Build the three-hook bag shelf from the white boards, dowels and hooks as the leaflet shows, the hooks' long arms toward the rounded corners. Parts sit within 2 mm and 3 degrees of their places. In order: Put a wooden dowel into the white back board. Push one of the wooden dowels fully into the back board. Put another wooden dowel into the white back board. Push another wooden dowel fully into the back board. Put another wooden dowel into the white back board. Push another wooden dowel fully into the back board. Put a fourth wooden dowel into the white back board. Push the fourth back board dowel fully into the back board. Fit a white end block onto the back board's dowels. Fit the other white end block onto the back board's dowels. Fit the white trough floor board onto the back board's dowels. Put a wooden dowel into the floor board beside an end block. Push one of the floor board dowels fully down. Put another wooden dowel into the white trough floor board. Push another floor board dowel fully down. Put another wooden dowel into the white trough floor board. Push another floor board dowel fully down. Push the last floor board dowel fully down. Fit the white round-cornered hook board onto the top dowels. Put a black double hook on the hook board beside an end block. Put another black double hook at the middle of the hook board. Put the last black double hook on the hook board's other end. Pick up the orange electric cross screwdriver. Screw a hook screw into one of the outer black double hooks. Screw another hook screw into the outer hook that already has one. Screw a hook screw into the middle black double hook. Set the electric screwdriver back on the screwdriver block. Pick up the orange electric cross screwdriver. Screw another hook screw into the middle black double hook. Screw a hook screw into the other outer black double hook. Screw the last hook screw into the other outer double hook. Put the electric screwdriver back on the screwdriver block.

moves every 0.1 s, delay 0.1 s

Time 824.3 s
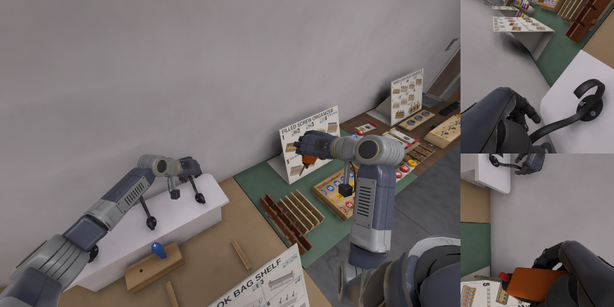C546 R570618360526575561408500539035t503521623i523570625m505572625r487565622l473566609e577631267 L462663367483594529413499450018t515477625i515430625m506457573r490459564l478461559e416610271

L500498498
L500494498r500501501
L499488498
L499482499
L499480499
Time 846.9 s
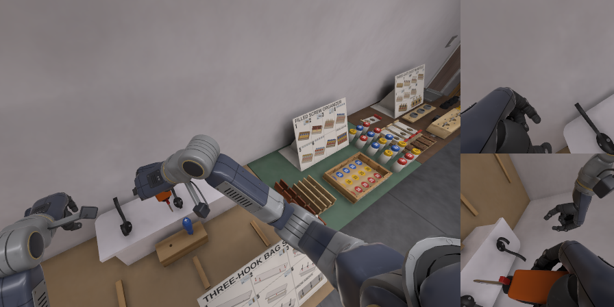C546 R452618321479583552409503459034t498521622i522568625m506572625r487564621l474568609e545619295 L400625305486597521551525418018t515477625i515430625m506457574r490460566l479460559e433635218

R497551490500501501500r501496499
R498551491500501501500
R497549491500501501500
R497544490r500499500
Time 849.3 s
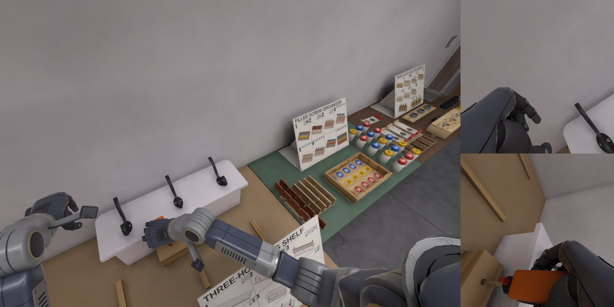C546 R447668312477583551408497462034t498521622i522568625m506572625r487565622l474569609e553634269 L400625305486597521551525418018t515477625i515430625m506457574r490460566l479460559e433635218

R502514499
R501510499r500496499
R501506499t503519496i499490497m500494498r500499500l500499500
Rt500501500i500500501m500499500r500502501l499500500
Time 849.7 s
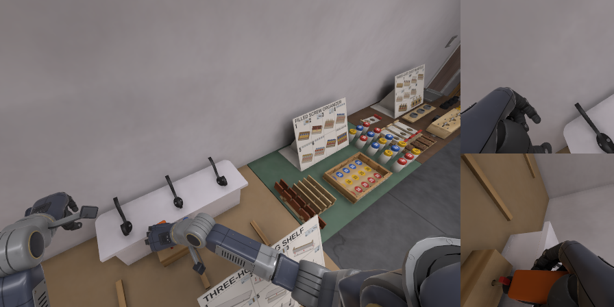C546 R447675311477583551408497462034t498521622i522568625m506572625r487564621l475569609e553635268 L400625305486597521551525418018t515477625i515430625m506457574r490460566l479460559e433635218

Rt500499500i500502500m500502500r500504501l500502500
Rt500498500i500503500m500503500r500505500l500503500
Rt499498499i500504499m500504500r500505500l500505500
Rt504493500i500508500m500508500r500511500l500509500
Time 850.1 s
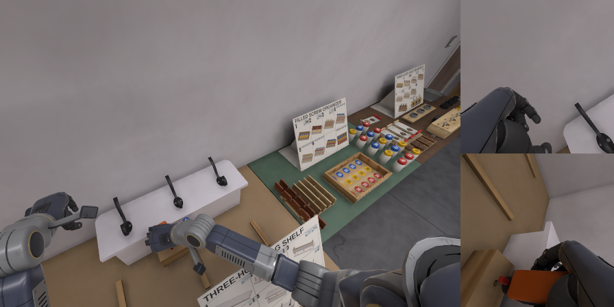C546 R447675311476583551408497462039t498518622i523570625m506574625r487567622l475570609e553635268 L400625305486597521551525418018t515477625i515430625m506457574r490460566l479460559e433635218

Rt510488501i499513500m499513500r500513501l499516500
Rt513491502m498509500r500513500
Rt511495502i499507500m498504500r500510500l498508500
Rt507500501
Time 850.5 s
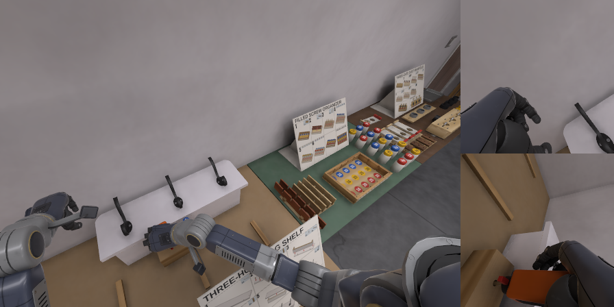C546 R447675312476583551408497462061t507508623i522582625m505586625r487580622l474586609e553635268 L400625305486597521551525418018t515477625i515430625m506457574r490460566l479460559e433635218

Rt504501501
hold
hold
Rt501500500
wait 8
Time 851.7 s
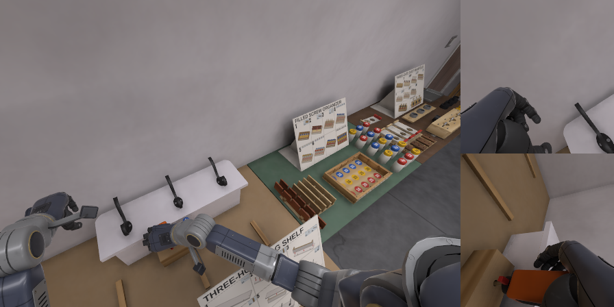C546 R447675311477583551408497462063t515508624i521585625m504586625r487586622l472588609e553635268 L400625305486597521551525418018t515477625i515430625m506457574r490460566l479460559e433635218

R503489495
R504478492
R505473490
R506471489
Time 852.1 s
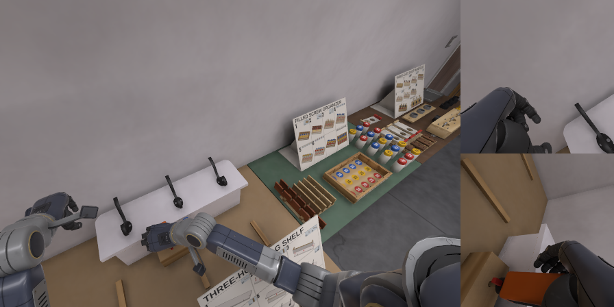C546 R448669309476583551408497462063t515508624i521585625m504586625r487586622l472588609e553635267 L400625305486597521551525418018t515477625i515430625m506457574r490460566l479460559e433635218

R506468489
R505466490
R505462490
R505460490
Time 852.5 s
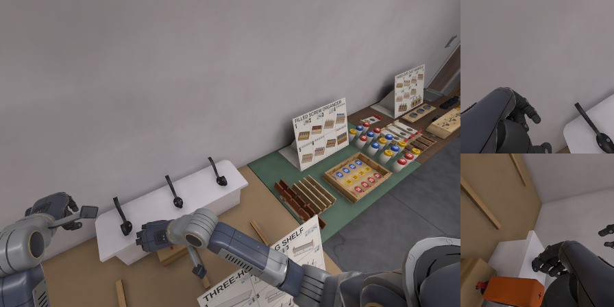C546 R450655305476583551408497462063t515508624i521585625m504586625r487586622l472588609e554635266 L400625305486597521551525418018t515477625i515430625m506457574r490460566l479460559e433635218

R504467491
R504477493
R503487496
hold
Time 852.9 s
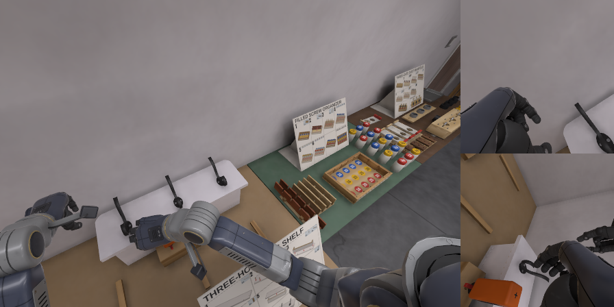C546 R451642302477583551408497462063t515508624i521585625m504586625r487586622l472588609e552634270 L400625305486597521551525418018t515477625i515430625m506457574r490460566l479460559e433635218

hold
hold
hold
hold
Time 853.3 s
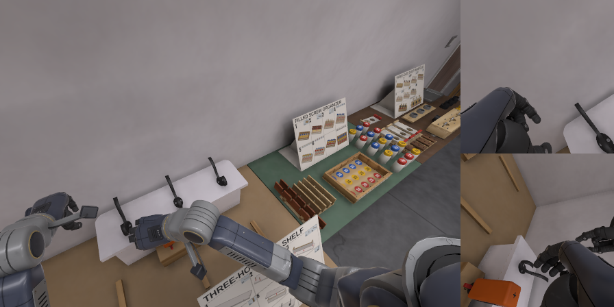C546 R451642302477583551408497462063t515508624i521585625m504586625r487586622l472588609e552634270 L400625305486597521551525418018t515477625i515430625m506457574r490460566l479460559e433635218

hold
hold
hold
hold
